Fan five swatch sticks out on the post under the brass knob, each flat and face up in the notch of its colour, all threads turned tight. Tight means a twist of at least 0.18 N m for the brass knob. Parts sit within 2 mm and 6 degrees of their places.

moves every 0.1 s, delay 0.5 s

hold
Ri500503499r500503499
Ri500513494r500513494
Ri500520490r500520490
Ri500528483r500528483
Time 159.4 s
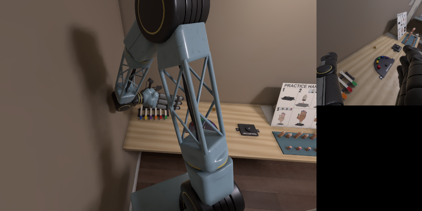C547 R514646403580534549556488418153t500408676i530590678m500590678r470590678e507523335

Ri500522485r500522485
Ri500512491r500512491
Ri500506495r500506495
Ri500503497r500503497
hold
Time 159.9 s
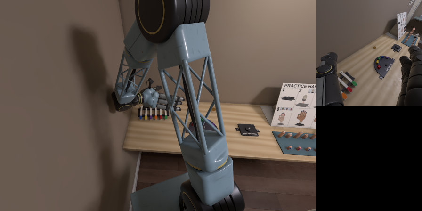C547 R514646403580534549556488418153t500408676i530605671m500590678r470605671e507523335

R506501500503501503500t500504500i500502498m500497500r500502498
R515503501507504507500t500507500m500493500
R514506503514508513500t500510500m500490500
R504509506521511520500t500510500m500490500
R495512507525515525500t500510499m500490499
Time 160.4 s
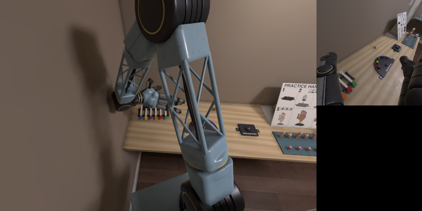C547 R514646403580534549556488418153t500407676i530623659m500590678r470623659e507523335

R492512508527518528500t500508499m500490499
R492513509528520529500t500507500m500489500
R491513509528522529500t500506500m500489500
R491514508528523529500t500507500m500489500
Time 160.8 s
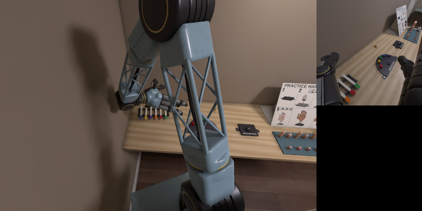C547 R518647404579537548551503414146t500414676i530622660m500583679r470622660e509522334

R491514508527525528500t500507500m500489500
R492514508527526528500t500508500m500489500e506501504
R494513509526527528500t500508499m500489500
R496514509524529528500t500509499m500488497
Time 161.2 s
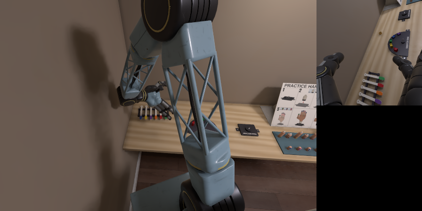C547 R515653407574549546518552416122t500425676i530622660m500570678r470622660e510521334

R496514509524530527500t500509500m500488492
R495514509523532527500t500509500m500488487
R495514509523533527500t500510500m500490485
R494514509522535526500t500509500m500490490
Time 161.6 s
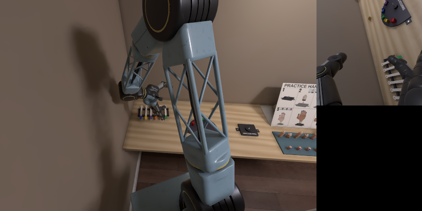C547 R511659411568560542463577449101t500432676i530622660m500556678r470622660e511522335

R493515509520536526500t500510496m500490495
R492515509519538525500t500510491m500490499
R492515509519540525500t500511486m500489499
R489516510518542525500t500511486m500489500
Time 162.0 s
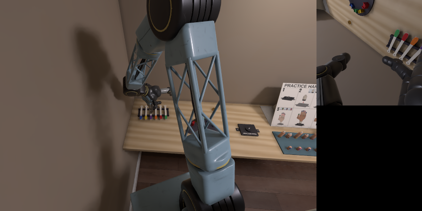C547 R509665414559571538422563502076t500442676i530622660m500540670r470622660e513522337

R489516511517544525500t500510490m500495500e502506510
R488516511515546524500t500509495m500495500
R487516511513547524500t500507499
R485516511512547522500t500506500
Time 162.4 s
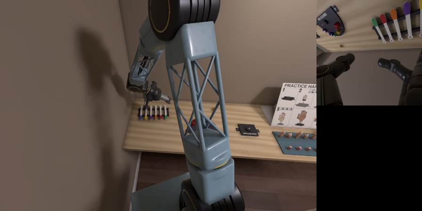C547 R506672418549581532424522561051t500454673i530622660m500528660r470622660e513524339

R486516511510548521500t500505500
R486517510508549520500t500506500e501510514
R486517511507550520500t500506500e502511515
R486516511505550518500t500505500e501512515
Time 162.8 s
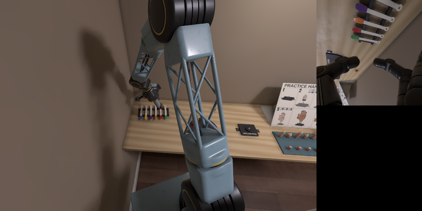C547 R500680423535590524487479597027t500468657i530622660m500518660r470622659e511528344

R487516510503549517500t500505500
R488519510502544515500t500501499m500499499
R491521508500537512500t500502499i500501499m500495498r500501499
R494521505499523507500t500502500i500503497m500500501r500503497
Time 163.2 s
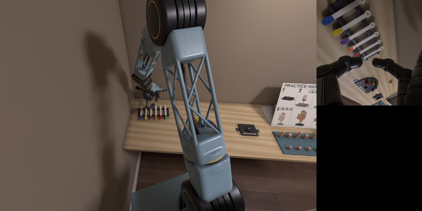C547 R494686427523596518553472580020t500473658i530622659m500517660r470622659e510531348

R497518502500509503500t500501500i500502498m500499500r500502498
R499512500t500502500i500504496m500503501r500504496
Ri500505496m500502500r500505496
hold
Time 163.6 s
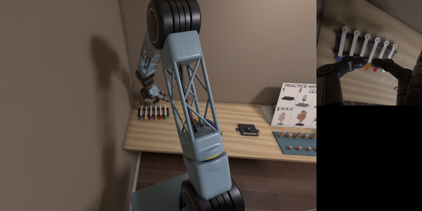C547 R487695432508599510598491516015t500478658i530622659m500516660r470622659e509539357

Ri500503497r500503497
R500500499500500500500
R500507499
R500516498
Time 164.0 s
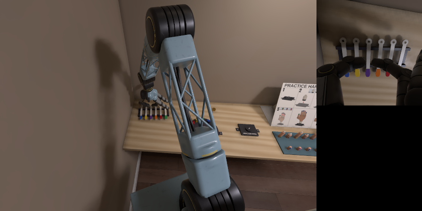C547 R486701433505600509600495501012t500480658i530621660m500515660r470621660e508542360

R501520498500499500500
R501518498
R501513499
R500510499
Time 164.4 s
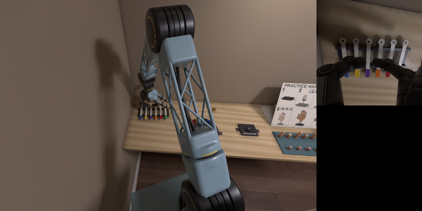C547 R486701433505599509600495502013t500481658i530625657m500517660r470625657e508542360

R500505500e502503504
hold
hold
Rt500501500m500499500
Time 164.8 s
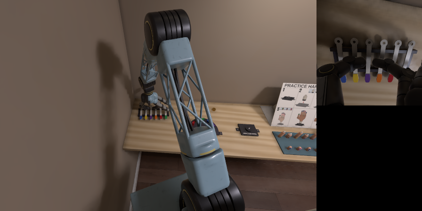C547 R486709432505600509600495502013t500481658i530625657m500517660r470625657e506546363

Rt500504500m500496500
Rt500504500m500495500
Rt500504500m500495500
Rt500504500m500495500
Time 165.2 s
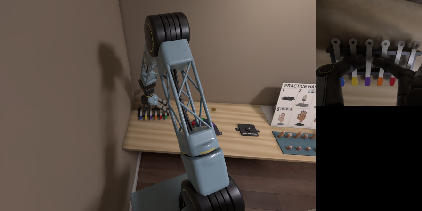C547 R486712432505599509600495502013t500481658i530625657m500517660r470625657e506548364

Rt500499500m500499500
Rt500500499i500498502m500497498r500498502
Rt500501498i500493506m500495496r500493506
hold
R500495500t500503499i500492506m500495498r500492506
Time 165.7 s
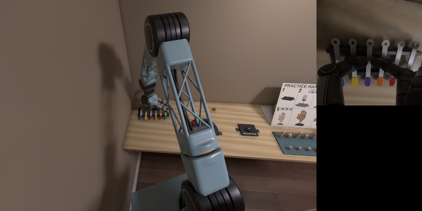C547 R486712432505599509600495502005t500484658i530625657m500513660r470625657e506548364

R500489500i500492506r500492506
R500485500t500504498i500492506r500492506
R500486500i500492505r500492505
R500491500i500492505r500492505
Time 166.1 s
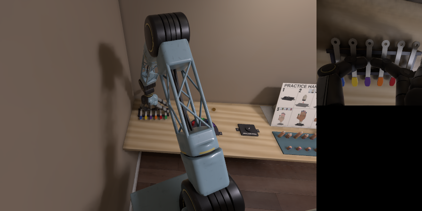C547 R486712432505599509600495502005t500484658i530621660m500512660r470621660e506548364

Ri500493504r500492505
Ri500492504r500492504
hold
hold
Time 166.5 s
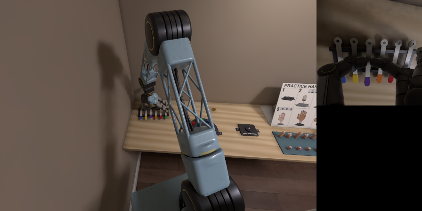C547 R486708432505599509600495502005t500484658i530613666m500512660r470613666e507545363

R501493500
R503486499500498500500
R516485493499491500500
R533491487498482500500
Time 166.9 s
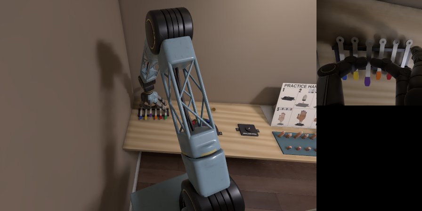C547 R486706432505599509600495502005t500484658i530604672m500512660r470603672e508544361

R545495483498476500500
R548497482498473500500
R548498481498473500500e553490497
R548499482498474501500e553492496
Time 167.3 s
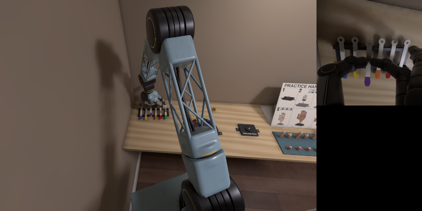C547 R487703432505599509600495503005t500484658i530600673m500512660r470600673e509542360

R548498482498474501500e544492492
R546498482498474501500e535492490
R546498482498474500500e530493490
R547498483499475500500e529493489
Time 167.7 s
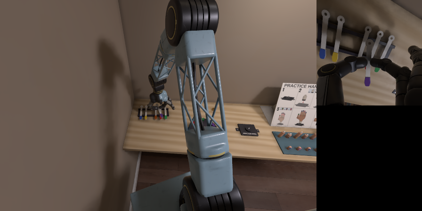C547 R503700426503600508593495535005t500484658i530600673m500512660r470600673e524536358

R546498483499475501500e529494489
R544499483499475501500e528495489
R544498484499475501500e528496488
R545498483499476501500e528496488
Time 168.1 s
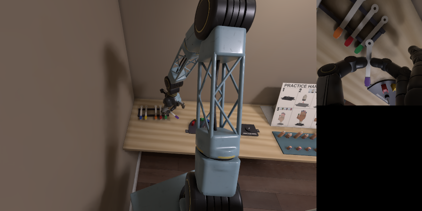C547 R523699418499600507573496569005t500484658i530600673m500512660r470600673e543532355

R545498484500475501500e527497488
R545499484500475501500e526497487
R544499483500475501500e526498487
R544498483501475501500e525498487
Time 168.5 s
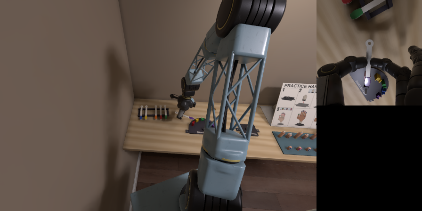C547 R543698411496600505542497591005t500484658i530600673m500512660r470600673e555529350

R544499483501476501500e526499486
R542501484501477501500e531502485
R534504488501481501500
R520509493500489500500
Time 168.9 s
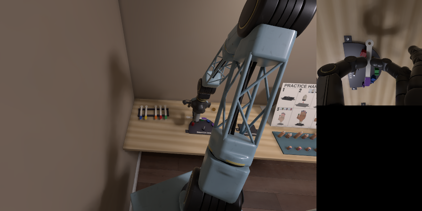C547 R562698404493600503507498600005t500484658i530600673m500512660r470600673e568528345

R506511497
R500507500
hold
hold
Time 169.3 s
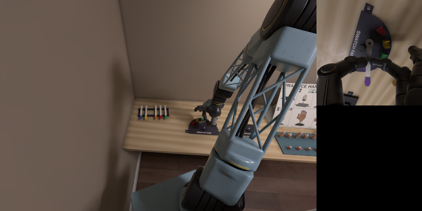C547 R581697397491600502471496596005t500484658i530600673m500512660r470600673e580528339

hold
hold
R501504501500499500500
R502508502
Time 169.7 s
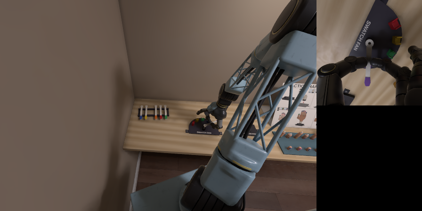C547 R586701395490600501462496592005t500484658i530600673m500512660r470600673e585531339

R502507502
hold
R499499500501500500500
hold
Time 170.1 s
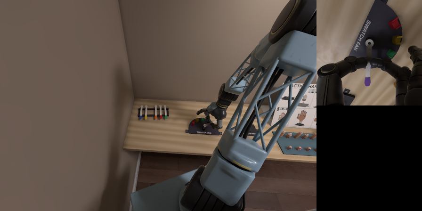C547 R586701395491600501462496592005t500484658i530600673m500512660r470600673e585531339

hold
R500502500
R501503500
R501504500
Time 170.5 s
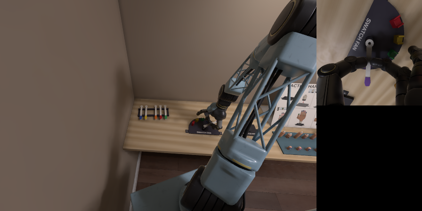C547 R587703396491600501461496592005t500484658i530600673m500512660r470600673e586532341

R500505500
R499508500
R500510500
R500511499
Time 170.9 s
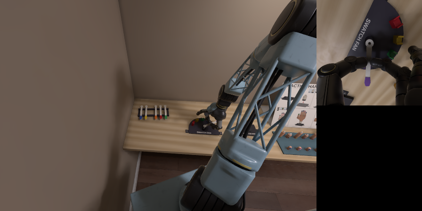C547 R586704396490600501461495592005t500484658i530600673m500512660r470600673e586533341

R500509499
R500505500
R500502500
hold
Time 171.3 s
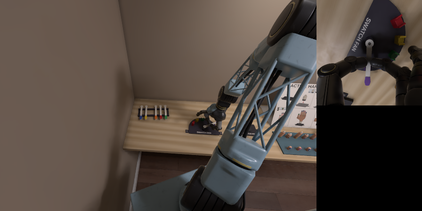C547 R587706396490600501461495592005t500484658i530600673m500512660r470600673e587534342

hold
Rt500503499m500497498
R501501500t500501499m500499499
Rt500499500m500501500
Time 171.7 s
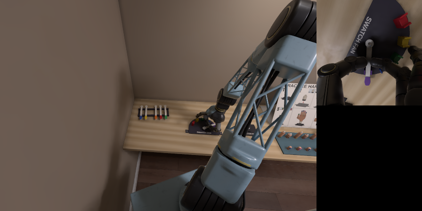C547 R587710396490600501461495592005t500484658i530600673m500512660r470600673e588537345

hold
Rt500498500m500501500
Rt500496500i500509495m500504500r500509495
Rt500497500i500516490m500504500r500517490
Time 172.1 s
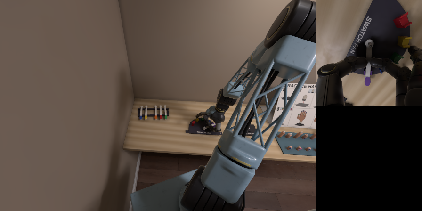C547 R586710396490600501461495592005t500484658i530600673m500512660r470600673e588537345

Rt500499500i500518488r500518488
R499498500i500515490r500515490
R500491500t500497500i500510493m500504500r500509493
R498483500500501500500t500493500i500505496m500507500r500506495
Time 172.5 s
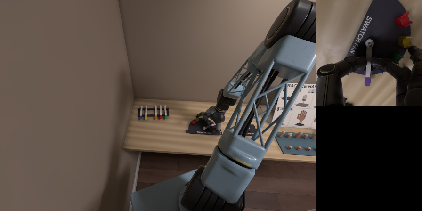C547 R587710396490600501461495592007t500483658i530600673m500513660r470600673e588537345

R487478503499508500500t500490501i500502498m500510500
R473477508498515499500t500488501m500511500
R462484512498520498500t500488500i500504496m500512500r500501499e464488505
R457493513498523498500t500488504m500512504e467494510
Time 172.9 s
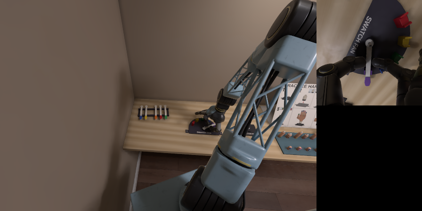C547 R586709396490600501461495592013t500481658i530621660m500517660r470620660e588537345

R456498513498524498500t500488510m500512510e470498512
R455499514498525498500t500487514m500507511e471500512
R455498513498525498500t500488514m500506511e471500511
R455498513499524498500t500489509m500510509e471501510
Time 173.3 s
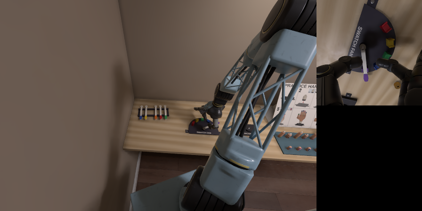C547 R579701398492600502475496597034t500471658i530621660m500527660r470624657e581531342

R455498514499524498500e471501510
R455499514499525498500e472503510
R455499514500525498500e473503509
R455498513500524497500e474504508
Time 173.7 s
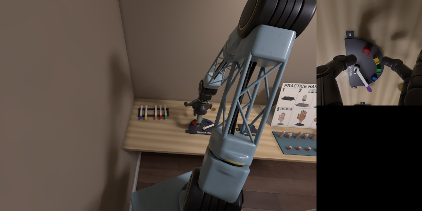C547 R560699404495600501512500599062t500456669i530622660m500541671r470624657e567529346

R456497513500524497500e471504508
R456499514501525498500e464504508
R455499514501525498500
R454499514501525498500
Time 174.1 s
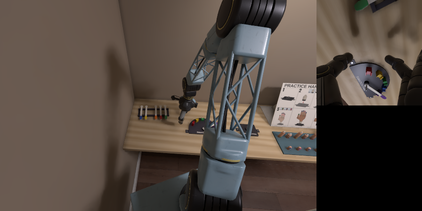C547 R541699409498600500547500588081t500446676i530622660m500551678r470624657e554530351

R453498515501525497500
R453498514501526497500
R452498514502526497500
R453500515502526497500
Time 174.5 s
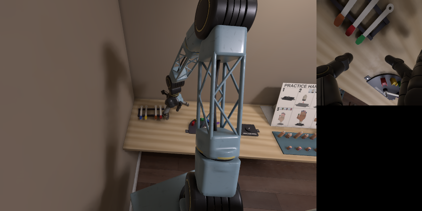C547 R520698415503600500579498562081t500447676i530622660m500551678r470624657e536532355

R455501514502525498500e461514501
R468507510502517498500e473513503
R486512505502507499500e485511505
R497511501
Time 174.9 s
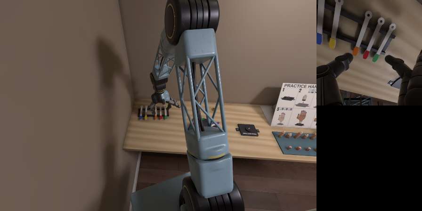C547 R502698421506600500595494532080t500447676i530622660m500551678r470624657e521535356

R500505500500500501500
hold
hold
R500506499
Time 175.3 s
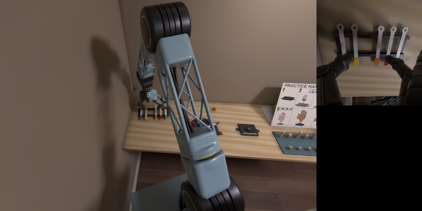C547 R486699426509600500600491502080t500447676i530622660m500551678r470624657e505540356

R500512499500499500500
R500513499
R501510500
R504505500
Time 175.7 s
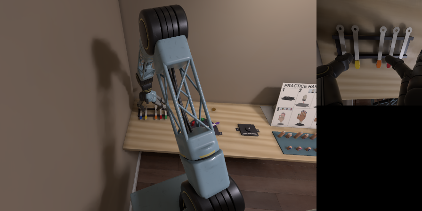C547 R485701426509600500600491501080t500447676i530622660m500551678r470624657e503542358

R507502500
R508500500
R507498500
R503493500
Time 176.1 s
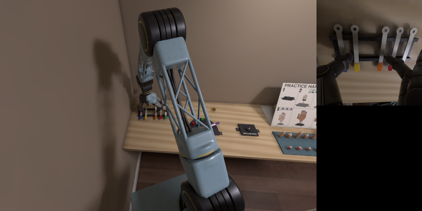C547 R486706425509600500600491502080t500447676i530622660m500551678r470624657e503544359

R498489500
R490491500
R481497500
R474501499
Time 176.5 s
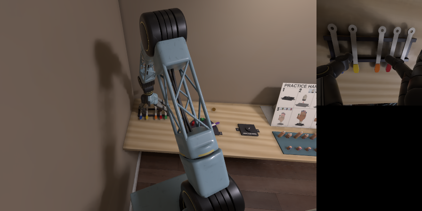C547 R488706425509600500600491502080t500447676i530622660m500551678r470624657e503544360

R472503499
R481506499
R493509500
R503507500
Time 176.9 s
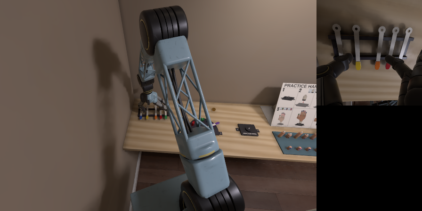C547 R486703425509600500600491502080t500447676i530622660m500551678r470624657e503543359

R507503500
R509500500
R508498500
R504491500
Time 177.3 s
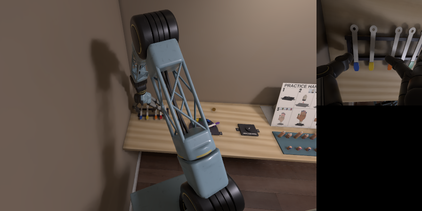C547 R477705425509600500600491502080t500447676i530622660m500551678r470624657e498545358

R501485500e505491494
R500488500e504493496
Re501498498
hold
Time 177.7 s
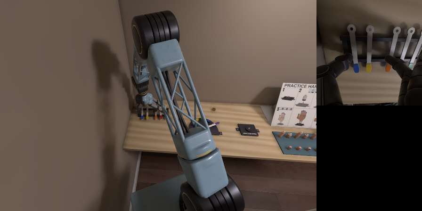C547 R479706425509600500600491502081t500447676i530622660m500551678r470624657e498546359

hold
R498499502501499500500t500502500i500503497m500498500
R495500503t500505498m500495498
R494501504502499500500t500509493m500492493
